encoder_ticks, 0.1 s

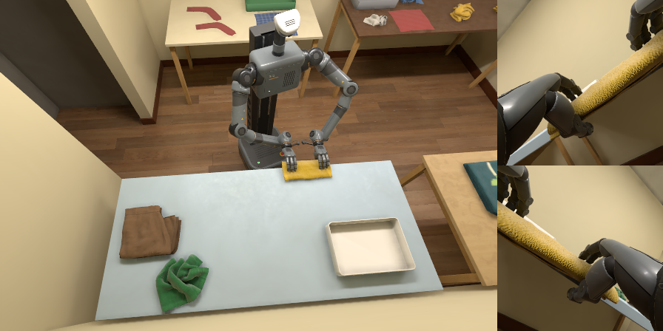R joints 35 30 -93 85 -47 -98 123, 529 -75 -7, 77 -24 -59, 56 -18 81, 58, tips 17 11 123, 27 85 125, 6 85 124, -16 83 121. L joints 49 49 -105 84 -66 -65 150, 581 96 -7, 77 -24 -59, -56 18 -81, 58, tips 17 -11 123, 27 -84 125, 6 -85 125, -16 -83 121. Torso joints 647. Base. Camera 1063 -585 1329, -43 17 -88, 38 93 0
2447,2385,989,3013,1508,935,3453,58,17,11,123,27,85,125,6,85,124,-16,83,121,2608,2607,858,3006,1297,1312,3754,58,17,-11,123,27,-84,125,6,-85,125,-16,-83,121,647,0,0,2048

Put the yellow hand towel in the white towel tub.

2447,2395,1000,3037,1525,945,3440,50,17,17,123,27,80,125,6,82,124,-16,78,121,2616,2621,861,3029,1318,1335,3734,49,17,-19,123,27,-79,125,6,-82,125,-16,-78,121,647,0,0,2048
